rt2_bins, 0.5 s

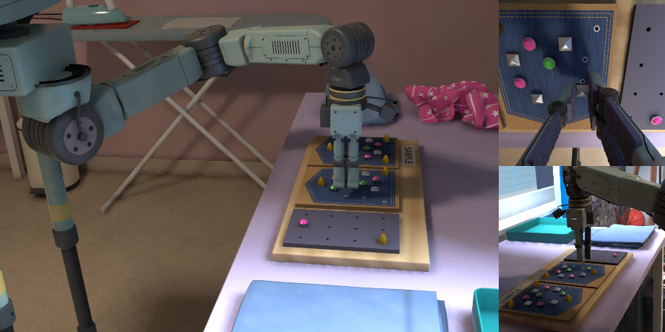R 733 79 68, 0 0 -100, -4 -100 0, 15. Camera 761 -971 556, -18 90 -40, 98 17 -6

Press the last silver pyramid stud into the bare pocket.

0 128 127 110 128 128 128 254
